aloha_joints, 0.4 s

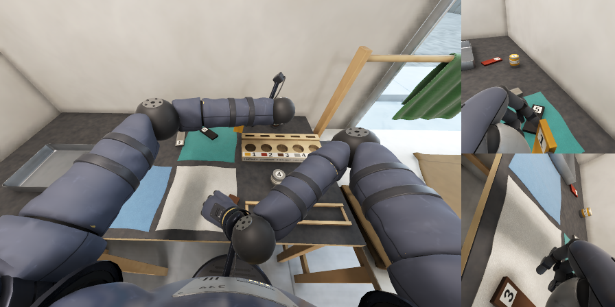R joints 80 9 -107 142 -154 91 -122, 290 47 921, 40 -15 -91, 36 93 0, 38, tips 15 10 125, 16 83 126, 6 44 74, -10 40 66, -22 39 59. L joints 88 -1 -94 74 38 -115 162, 639 10 1024, 65 4 -76, -9 -99 -12, 21, tips 15 -22 124, 15 -72 125, 6 -45 63, -10 -43 56, -22 -42 51. Torso joints 688. Base. Head 5 50. Camera 127 7 1395, 64 6 -76, 9 -100 0
[1.532, -0.025, -1.640, 1.300, 0.663, -2.011, 2.836, 0.22, 0.015, -0.022, 0.124, 0.015, -0.072, 0.125, 0.006, -0.045, 0.063, -0.010, -0.043, 0.056, -0.022, -0.042, 0.051, 1.404, 0.160, -1.859, 2.481, -2.683, 1.591, -2.124, 0.40, 0.015, 0.010, 0.125, 0.016, 0.083, 0.126, 0.006, 0.044, 0.074, -0.010, 0.040, 0.066, -0.022, 0.039, 0.059, 0.688, 0.000, 0.000, 0.000, 0.086, 0.871]

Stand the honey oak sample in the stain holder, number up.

[1.492, -0.202, -1.609, 1.024, 0.661, -1.986, 2.936, 0.07, 0.016, -0.036, 0.121, 0.017, -0.058, 0.122, 0.006, -0.045, 0.063, -0.010, -0.043, 0.056, -0.021, -0.042, 0.051, 1.411, 0.160, -1.847, 2.486, -2.670, 1.595, -2.125, 0.40, 0.015, 0.010, 0.125, 0.015, 0.083, 0.126, 0.006, 0.044, 0.075, -0.010, 0.040, 0.067, -0.021, 0.039, 0.059, 0.685, 0.000, 0.000, 0.000, 0.088, 0.872]
